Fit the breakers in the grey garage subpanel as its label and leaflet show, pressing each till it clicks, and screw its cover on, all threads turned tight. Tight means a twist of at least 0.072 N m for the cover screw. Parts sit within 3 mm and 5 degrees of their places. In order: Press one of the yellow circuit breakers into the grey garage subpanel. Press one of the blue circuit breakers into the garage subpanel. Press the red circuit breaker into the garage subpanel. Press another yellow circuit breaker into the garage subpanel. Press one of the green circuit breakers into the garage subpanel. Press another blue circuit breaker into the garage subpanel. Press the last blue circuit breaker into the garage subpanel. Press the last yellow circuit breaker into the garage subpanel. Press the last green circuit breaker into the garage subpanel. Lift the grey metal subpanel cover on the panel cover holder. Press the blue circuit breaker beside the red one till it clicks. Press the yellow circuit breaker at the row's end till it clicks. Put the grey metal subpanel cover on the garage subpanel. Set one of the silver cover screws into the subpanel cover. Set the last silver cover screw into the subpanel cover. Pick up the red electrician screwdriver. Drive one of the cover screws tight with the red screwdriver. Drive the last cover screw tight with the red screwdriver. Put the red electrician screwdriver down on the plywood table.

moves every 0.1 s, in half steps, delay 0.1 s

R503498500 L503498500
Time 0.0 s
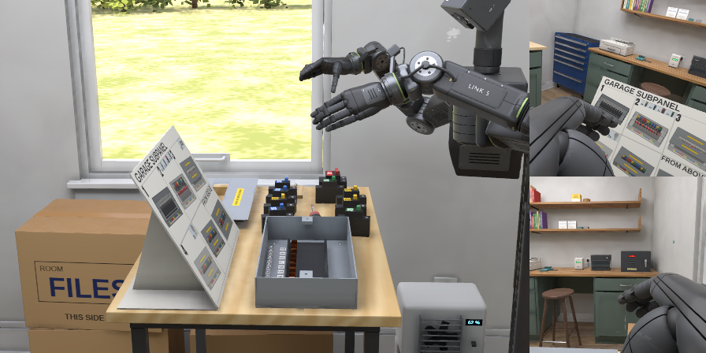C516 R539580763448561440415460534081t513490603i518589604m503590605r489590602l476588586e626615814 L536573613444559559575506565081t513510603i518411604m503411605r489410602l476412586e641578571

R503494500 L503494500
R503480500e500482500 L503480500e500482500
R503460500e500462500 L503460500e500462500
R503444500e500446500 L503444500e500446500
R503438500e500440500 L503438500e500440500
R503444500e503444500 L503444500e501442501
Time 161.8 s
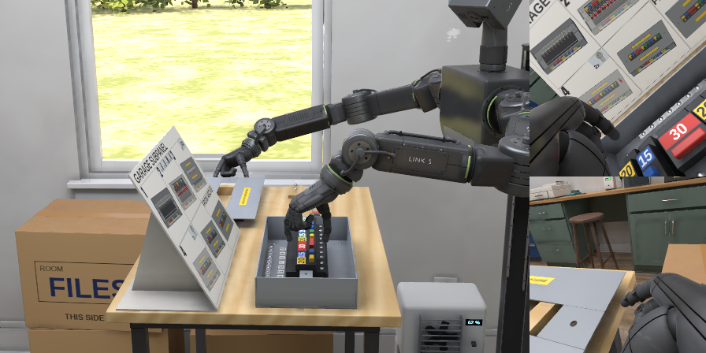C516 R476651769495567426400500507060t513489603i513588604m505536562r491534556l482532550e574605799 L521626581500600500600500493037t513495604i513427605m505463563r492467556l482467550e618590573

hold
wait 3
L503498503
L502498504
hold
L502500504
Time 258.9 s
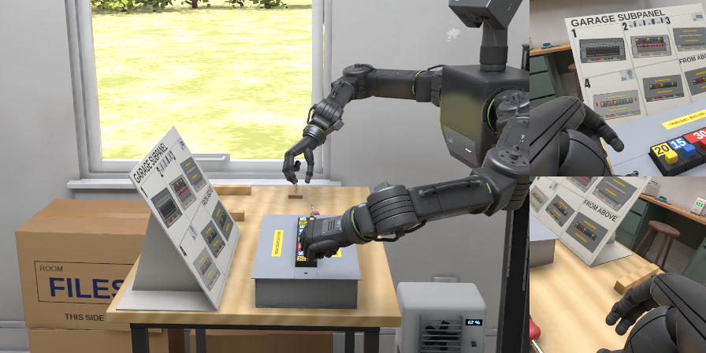C516 R524635714505594465408491462021t513522604i520556605m505555605r491534556l482532550e576585806 L525626563490580559598517493015t512480604i513442605m505463562r492466556l482467550e613597576

R498514633540466512500t500501500i500498500m500499500r501500500e562476551 Le497500503
R499514632539466511500t500504499i500497499m500497499r500500499e557482541
R499514629537468512500t501511497i499494499m500494498r500500498l500501498e557488538
R499514618533470511500t500499500i500501500m500501500r499500500l500500501
R501512598527474509500t500497501r500500501l500500501
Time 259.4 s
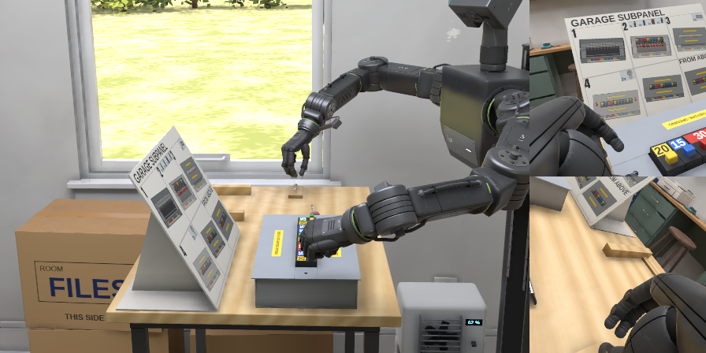C516 R523638740502600490419496441008t513530602i519551604m505551604r491534554l482533549e589582815 L525626563490580559598517493015t512480604i513442605m505463562r492466556l482467550e613597576

R501508571522482506500
hold
hold
R500500506503498500500
hold
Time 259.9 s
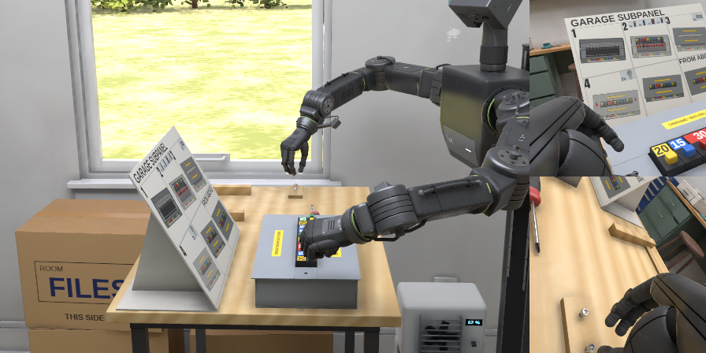C516 R523639749500600500424500435018t513524604i520555605m505555605r492534556l482533550e593582817 L525626563490580559598517493015t512480604i513442605m505463562r492466556l482467550e612597576

hold
hold
R501514501
R500530500
R500540500
R500542500
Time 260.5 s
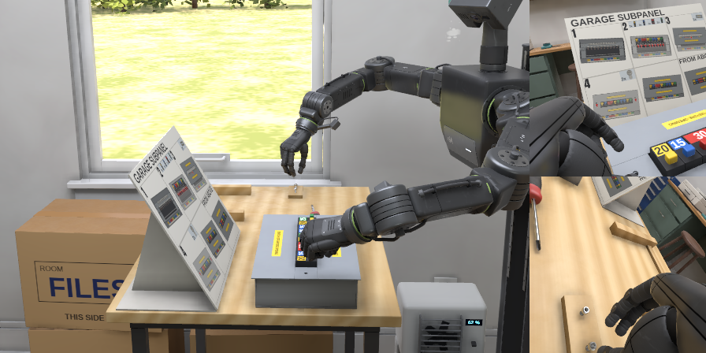C516 R523642749500600500425500434018t513524604i520555605m505555605r492534556l482533550e592583817 L525626563490580559598517493015t512480604i513442605m505463562r492466556l482467550e613597576

R500536500
R501532501
R501520501
hold
hold
